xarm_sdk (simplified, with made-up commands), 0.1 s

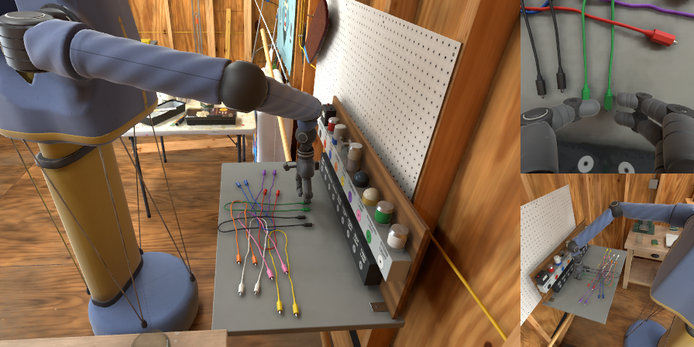R 779 108 32, 8 -9 -99, -30 95 -11, 21, tips 0 -22 159, 15 21 160, -15 21 160. Base. Camera 874 -969 837, -21 81 -54, 97 26 1
arm.set_servo_cartesian([779.4, 108.4, 32.2, -173.4, 2.9, -162.0])
arm.set_gripper_position(118)
arm.move_thumb(0.0, -22.4, 158.8)
arm.move_index(15.2, 21.2, 160.1)
arm.move_middle(-15.2, 21.2, 160.1)
base.move(0.0, 0.0, 0.0)

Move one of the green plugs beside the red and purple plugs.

arm.set_servo_cartesian([775.6, 108.3, 12.9, -171.4, 2.7, -162.4])
arm.set_gripper_position(117)
arm.move_thumb(0.0, -22.1, 158.9)
arm.move_index(15.2, 21.2, 160.4)
arm.move_middle(-15.2, 21.2, 160.4)
base.move(0.0, -0.1, 0.0)
